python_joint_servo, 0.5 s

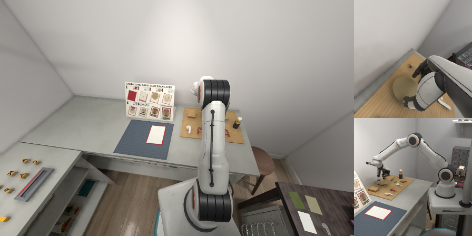R joints 19 42 83 -64 66 98, 659 -346 863, 11 -3 -99, -29 -96 0, 48, tips 22 18 177, 22 114 178, 9 62 106, -14 57 94, -31 56 84. Torso joints 498. Base. Camera 19 132 1566, 66 -20 -73, -29 -96 0
arm.servo_j([0.335, 0.729, 1.457, -1.109, 1.151, 1.719])
arm.gripper.move(0.048)
arm.move_thumb(0.022, 0.018, 0.177)
arm.move_index(0.022, 0.114, 0.178)
arm.move_middle(0.009, 0.062, 0.106)
arm.move_ring(-0.014, 0.057, 0.094)
arm.move_little(-0.031, 0.056, 0.084)
torso.move(0.498)
base.move(0.000, 0.000, 0.000)

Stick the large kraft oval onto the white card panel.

arm.servo_j([0.325, 0.747, 1.445, -1.117, 1.171, 1.742])
arm.move_middle(0.009, 0.062, 0.105)
arm.move_little(-0.030, 0.056, 0.084)
